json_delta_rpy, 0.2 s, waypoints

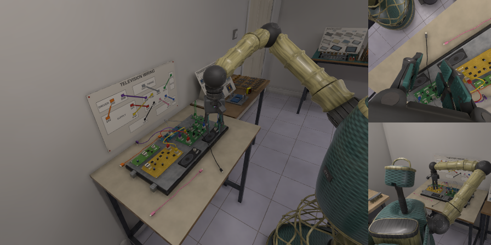R 621 -141 231, 0 0 -100, 98 20 -1, 40. Base. Camera 584 549 718, 20 -81 -55, -98 -20 -7

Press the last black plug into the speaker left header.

{"arm": {"position": {"x": -52.1, "y": 48.7, "z": -104.2}, "rotation": {"roll": 25.9, "pitch": 5.2, "yaw": 24.9}}, "base": {"forward": 0.1, "left": 0.1, "turn_left": 0.0}}
